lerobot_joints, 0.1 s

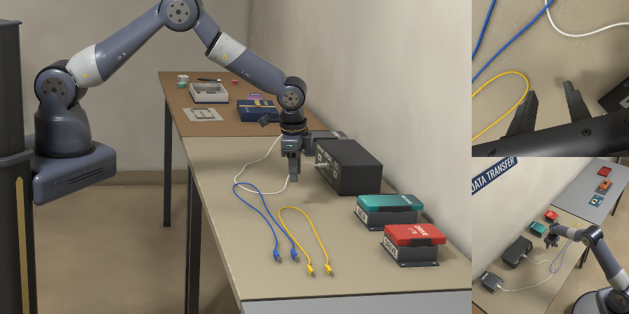R joints 64 61 58 10 55 4, 357 -529 86, 17 -3 -98, 94 29 15, 37. Torso joints 535. Base. Camera -1223 -1277 696, 82 48 -31, 52 -85 5
{"j1.pos": 63.6, "j2.pos": 60.6, "j3.pos": 58.3, "j4.pos": 9.7, "j5.pos": 55.5, "j6.pos": 4.4, "grip.pos": 34, "t1.pos": 534.8, "forward.pos": 0.0, "left.pos": 0.0, "turn_left.pos": 0.0}

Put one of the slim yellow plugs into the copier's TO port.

{"j1.pos": 63.4, "j2.pos": 61.2, "j3.pos": 57.1, "j4.pos": -5.5, "j5.pos": 55.9, "j6.pos": -7.2, "grip.pos": 37, "t1.pos": 534.7, "forward.pos": 0.1, "left.pos": -0.1, "turn_left.pos": 0.0}
